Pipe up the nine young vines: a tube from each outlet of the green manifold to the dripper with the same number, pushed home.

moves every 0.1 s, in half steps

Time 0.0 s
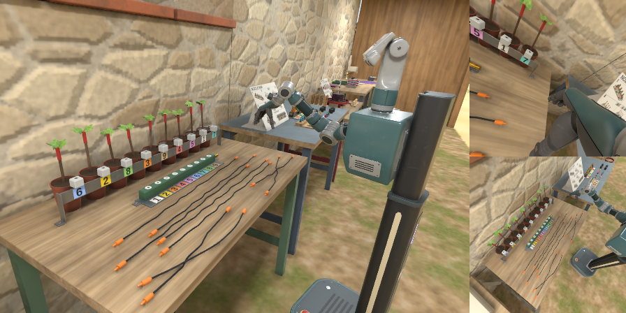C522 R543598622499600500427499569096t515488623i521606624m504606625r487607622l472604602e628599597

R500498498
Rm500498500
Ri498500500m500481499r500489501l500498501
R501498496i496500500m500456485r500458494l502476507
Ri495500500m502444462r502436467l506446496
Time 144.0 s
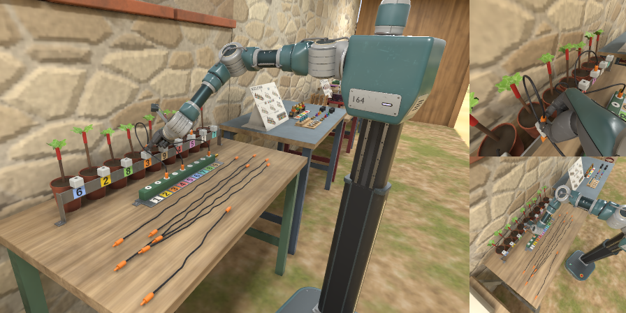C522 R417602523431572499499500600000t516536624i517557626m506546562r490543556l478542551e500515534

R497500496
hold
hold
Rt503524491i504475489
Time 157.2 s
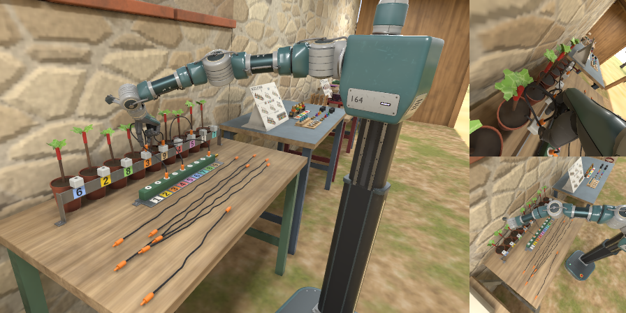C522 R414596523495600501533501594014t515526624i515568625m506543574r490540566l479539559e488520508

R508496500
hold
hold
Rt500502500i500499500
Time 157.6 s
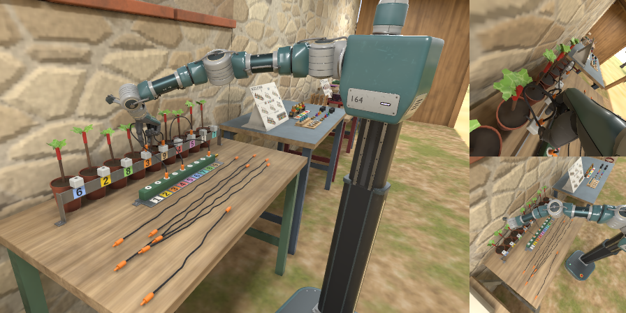C522 R414596523495600501533501594014t515526624i515568625m506543574r490540566l479539559e488520508

Rt500505500i500496500
hold
Rt500504500i500496500
Rt500504500i500496500
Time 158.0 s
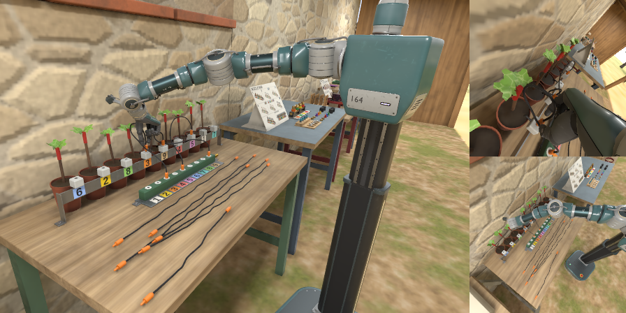C522 R414596523495600501533501594007t515531624i515564625m506543574r490540566l479539559e488520508

Rt500504500i500496500
Rt500504500i500495500
Rt500504500i500495500
Rt500504500i500495500
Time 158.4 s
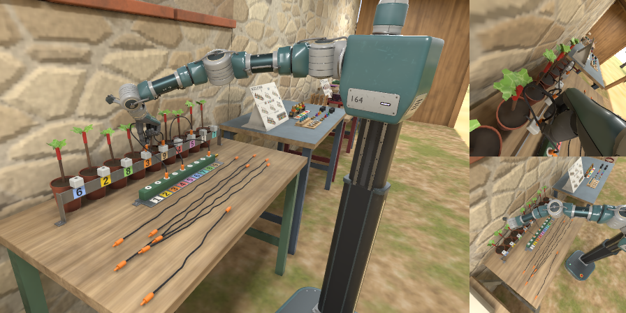C522 R414596523495600501533501594000t515536624i516559626m506543574r490540566l479539559e488520508

Rt500504500i501495500
Rt500504500i501495500
Rt500504500i501495500
Rt500505500i501494500
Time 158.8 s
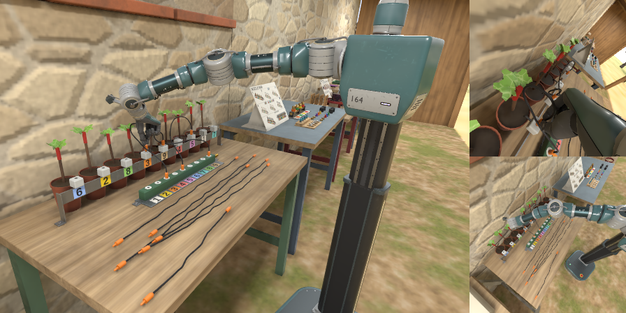C522 R415596523495600501533501594000t515538625i516555626m506543574r490540566l479539559e488520508

Rt500507500i501493499
Rt500508499i501495498
Rt500506498i501493498
Rt500510496i501487496m500500499r500500499l500500499
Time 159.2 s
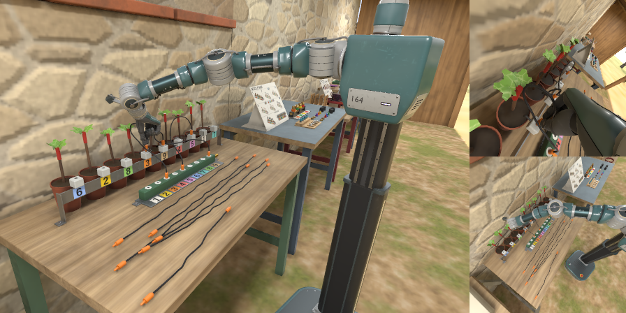C522 R415596523495600501533501594000t515540626i516556627m506543574r490540566l479539559e488520508

Rt501513495i502482494m500500497r500500497l501500497
Rt501516494
Rm500500497r500500497
Rm500500497r500500497l501500497
Rm500500497
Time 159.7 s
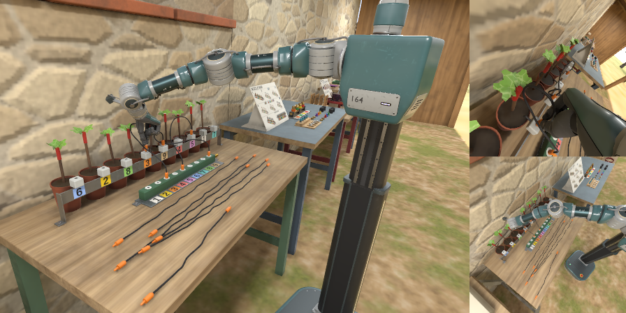C522 R415596523495600501533501594000t515538626i516553626m506543570r490540562l479539556e488520508

Rm500500497r500500497
Rm500500497r500501497l500500498
Rm500500497
R506502499m500500497r500501498l500501498
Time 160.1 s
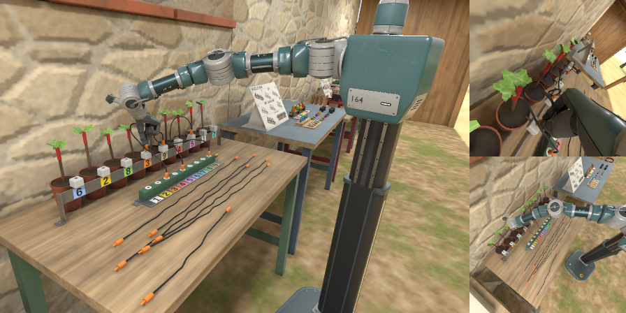C522 R415596523495600501533501594000t515538626i516553626m506543567r490540559l479539553e488520508

R506504499r499501498
R506510499m500501498l500501499
R506516499r500501499l500501499
Rr500501499
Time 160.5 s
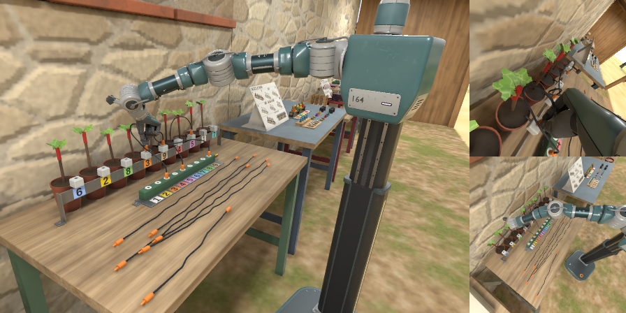C522 R415596523494600501533501594000t515538625i516553626m506544564r490541557l479540552e488521507

R504512497500500500500t500512496i502489496r500502500l500501500
Rm500500502r500501501l500500501
Rr500500502l500500502
Rm500500503
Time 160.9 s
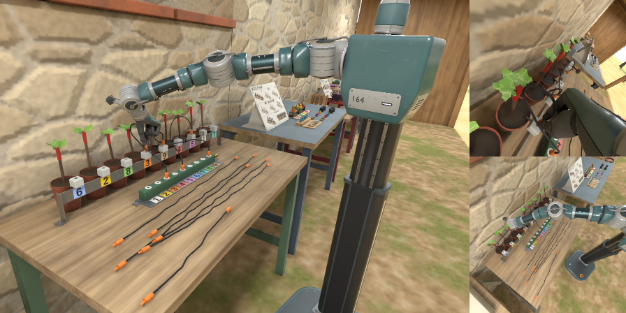C522 R415597523494600502534500594000t515539625i516554626m506544565r490542558l478541553e488521506

Rr500499502
R503512495
R503516493l501500501
R502520491
R503524493
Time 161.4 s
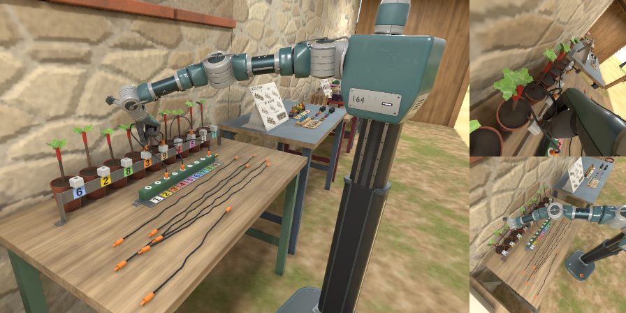C522 R414597523494600502534500594000t515539625i516554626m506544566r490541560l479541554e488522504

R503526493
R503528493
hold
hold
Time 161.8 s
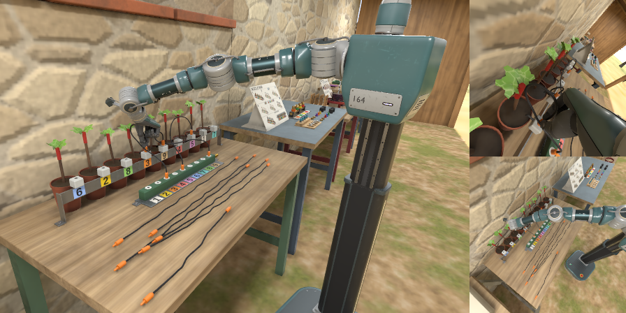C522 R414598523494600502534500594000t515539625i516555626m506544566r490541560l479541554e488524502

R505506497
R505490497
R506490499
hold
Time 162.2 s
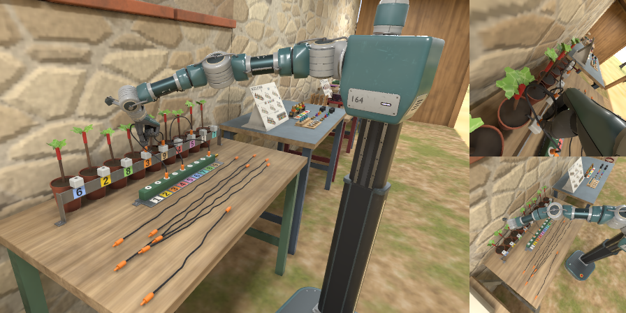C522 R414597523495600501533500594000t515539625i516555626m506544566r490541560l479541554e488522505

Rt501512497i502486496
Rt501513496i503485495m500500499r500501499l500500499
Rt501514495i503484494m500500498r500501498l500500498
Rt501515495i503483494
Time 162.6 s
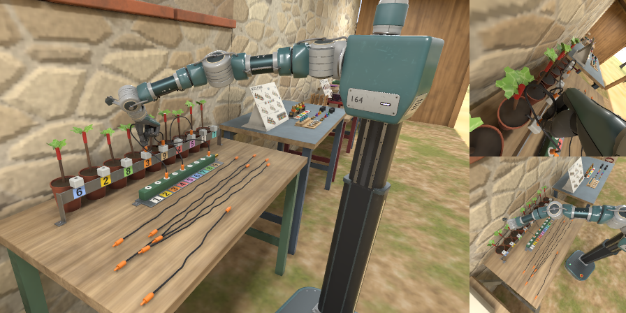C522 R414597523495600502533500594000t516540625i517555627m506544565r490542558l479541553e488521506

Rt500513496i501485495
Rt500504498i500494498m500499503r500500502l500500502
R506494499t500494499i499505499m500500506r500498506l500499503
R506488499t500490499i499511500m500500506r500499504l500498507
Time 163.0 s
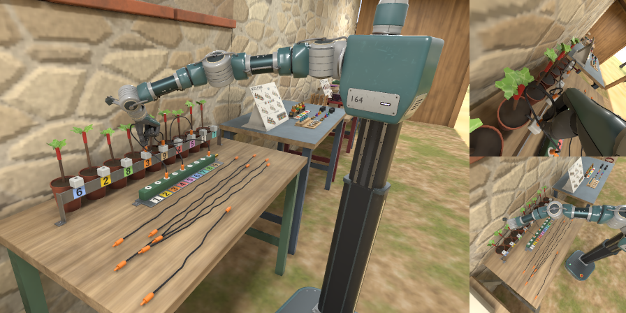C522 R414597523495600501533500594000t515537625i516556626m506544569r490541561l478540555e488521506

R509476496500498498500t500490499i499512498m500500506
R521466492499494496500t500493500m500499504r500500502
R536462484496486493500t500498500i500503499m500500503
R555464472495476485500i500500501
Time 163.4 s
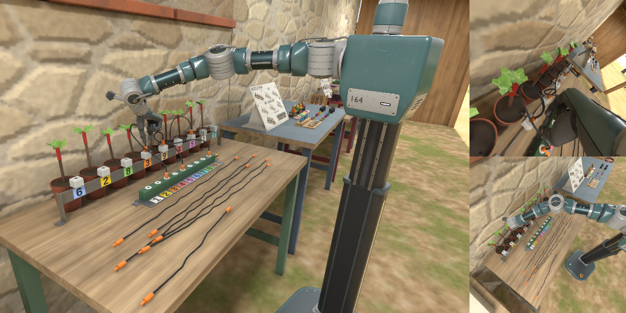C522 R418590520499600500526501596011t515529624i515565625m506544574r490541564l478539559e489516514

R575472456497464476500r500500502e518466556
R592482440497454468500
R604490429500448463500
R609494426502444463500
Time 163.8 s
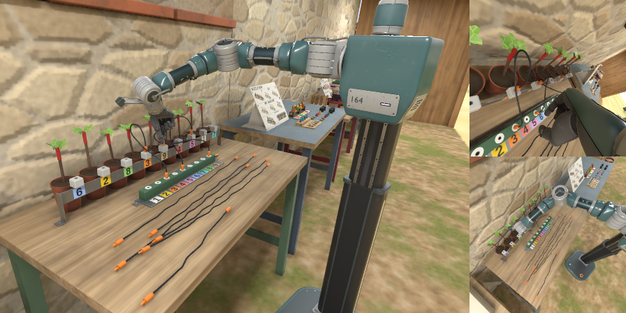C522 R438587508520598503493498600010t515529624i515565626m506544574r490541566l478539559e494510525

R609500426506444462500
R609510426511446463500
R607524425513448465500
R605540427516450468500
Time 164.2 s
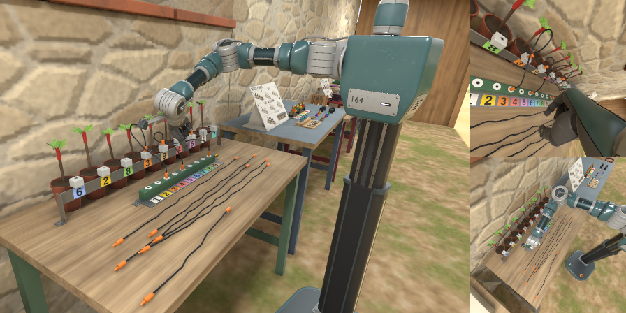C522 R460590493539589522455497589010t515529624i515565626m506544574r490541566l478539559e494511525

R604554429518450470500e472516436
R602564432521450471500e467520413
R600568432521452475500e471534400
R602568432522454477500
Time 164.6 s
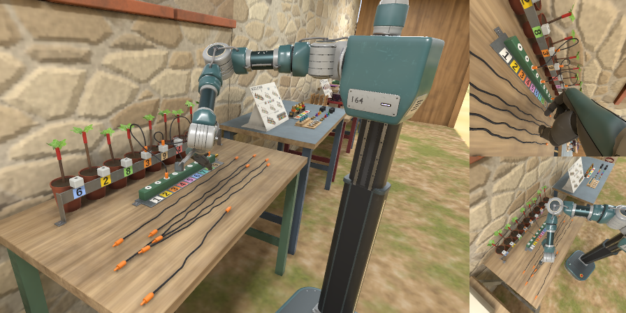C522 R481602480542576550426496567010t515529624i515565626m506544574r490541566l478539559e488515508

R599566436522456479500
R588558443521460483500
R570546455518468488500
R551532469513478493500
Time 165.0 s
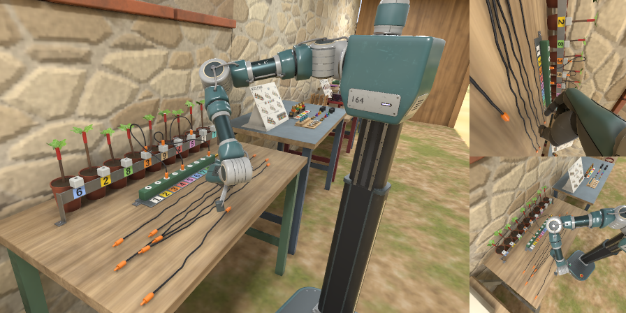C522 R497613470533562571411496545010t515529624i515565626m506544574r490541566l478539559e487527485

R529518484507488496500
R513508493
hold
hold
R502498500500500500500
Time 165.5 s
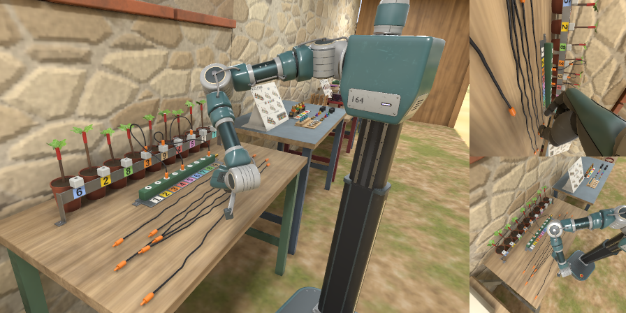C522 R499615468531561573409496542010t515529624i515565626m506544574r490541566l478539559e488530480

R502506500
R502522500500498500500
R502546502
R502570500
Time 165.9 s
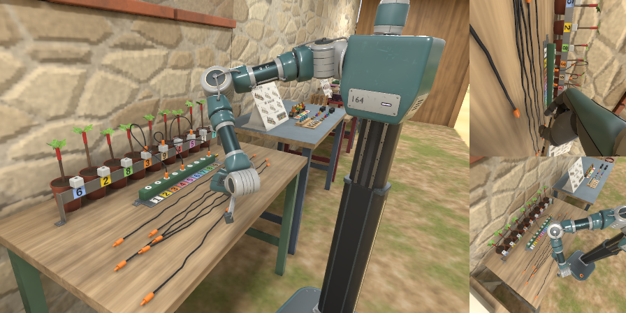C522 R499620468531560574409497541010t515529624i515565626m506544574r490541566l478539559e489533479

R504580499498498500500
R504572499
R502552500
R502534500
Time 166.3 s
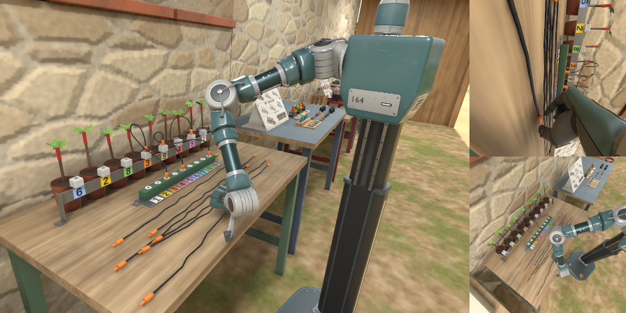C522 R499635468530561574408497540010t515529624i515565626m506544574r490541566l478539559e493542474

R502518500
hold
hold
Rt501502500i500497500
Rt501505500i500494500
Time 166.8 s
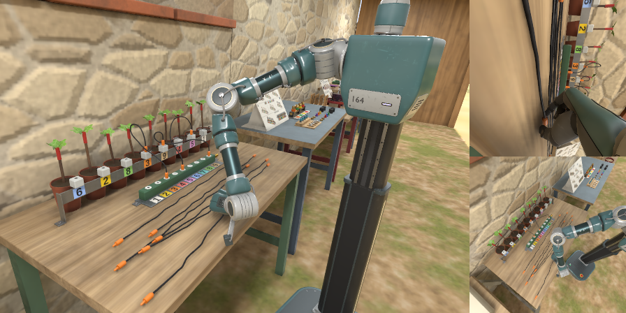C522 R499637468530561573408497540010t514529624i515565626m506544574r490541566l478539559e494544473

R502502502
Rt501505500i501492499
R504502501500500500500t501505500i501491499
Ri501491499
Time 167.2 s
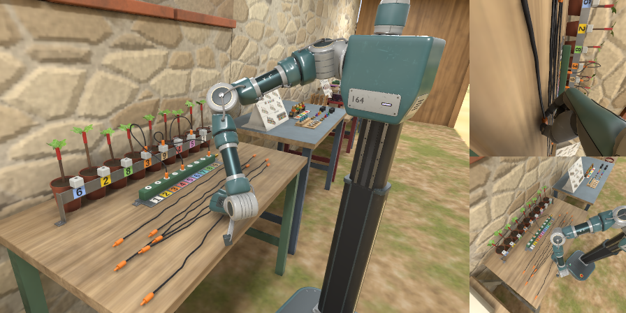C522 R499637468530561574408496540003t514534624i515561627m506544574r490541566l478539559e494544473

Rt501505500i501491499
Rt501503499i501492498
Rt502510497i503485495m500500498r500500498l501501498
Rt503516494i504479492m500500497r500500497
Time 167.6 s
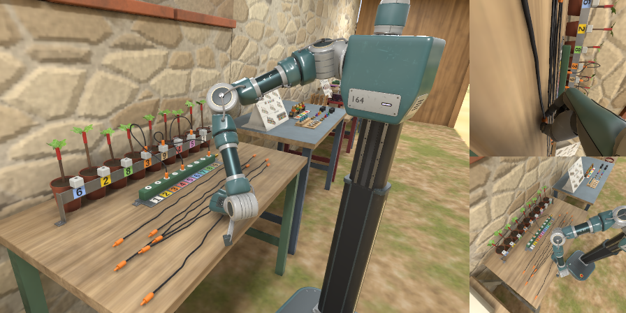C522 R499637468529561574408496540001t514536625i515560627m506544574r490541565l478539559e494544473

Rt503518493i504478491l501501497
Rt503518493i504477491m500500497r499500497
R506502499t502517494m500500497r499500497l500500498
R506496499m500500497l500500498
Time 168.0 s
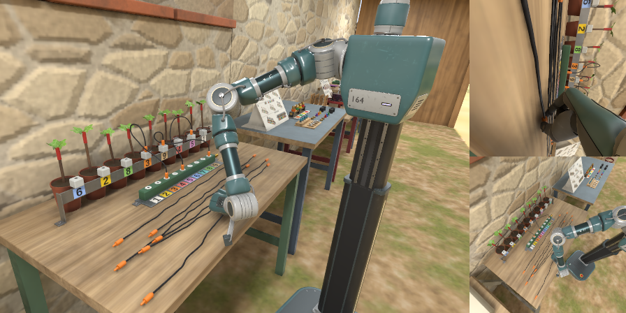C522 R499637468529561574408496540000t514537624i516559627m506544570r490541562l479540556e494544473

R506486501m500500497r500500497l500500498
R501470504498502500500t502515495i503480493m500500497l500501498
R497458507495504503500t502510497i502486495m500500497r500501497l500501498
R489450515485510507500t502509497i502488496m500500497l500501498
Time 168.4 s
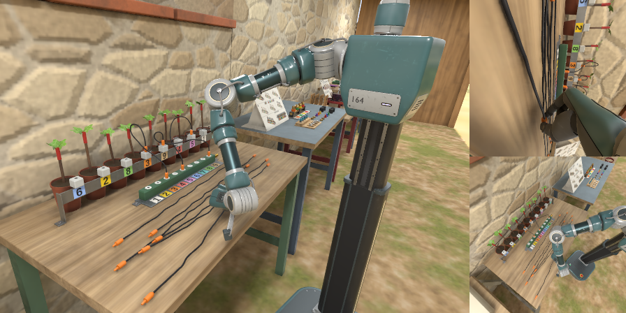C522 R499632469530562572409496541000t514536624i516558627m506544566r490541559l478541553e491540476

R481446526478516511500t502511497m500500497r500501498l500501498
R469446539469522517500r500501498
R462452551462528524500m500501498
R457456556457532529500t501514496i502487496r500501499
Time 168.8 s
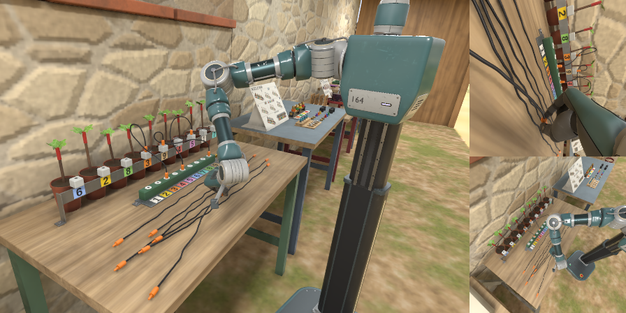C522 R492622475531579552416497555001t514535625i516557626m506545564r490542556l478542552e487528496

R457458558456534532500t502511497i502490497
R459458558456534536500
R461460557461534537500t502510497i502489496
R459464558463534538500
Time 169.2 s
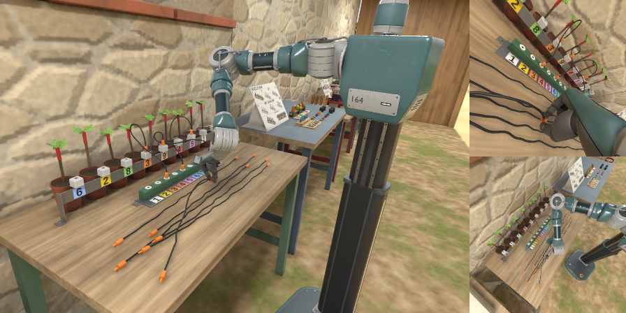C522 R484615485520595522431498572001t515535625i516558627m506545563r490543556l478542551e494517524

R457470558466536542500
R455482560470538543500
R456494562474540544500
R452506563479542545500
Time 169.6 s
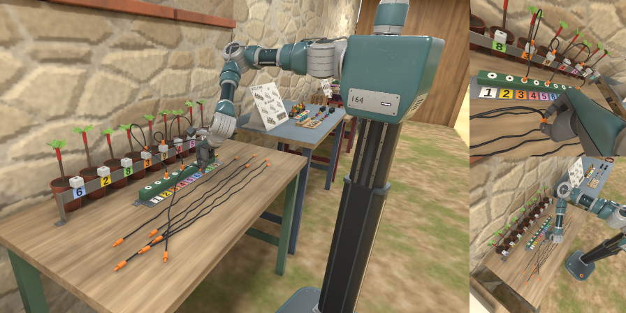C522 R472611498489599495456500590001t515535625i516558626m506545563r490543556l478542551e504513541

R450514564483544546500
R448520564487546546500
R450522564491546547500t501512496i501488496
R454522555494540542500
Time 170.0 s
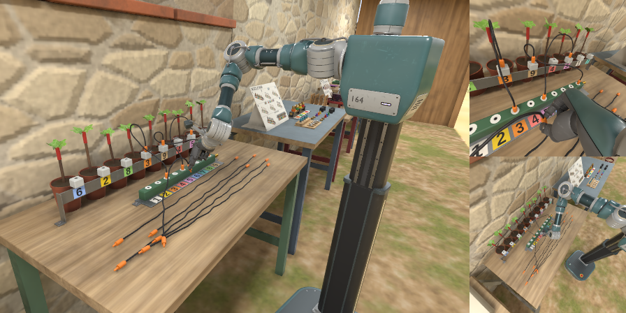C522 R459614512456589494486500599001t514535625i516557626m506545563r490543556l478542551e505513541

R460518545498534537500t502514496i502487496
R472512532499526527500t503516495i503485495
R482506522502518518500t502511497i502489497
R494502511500510510500
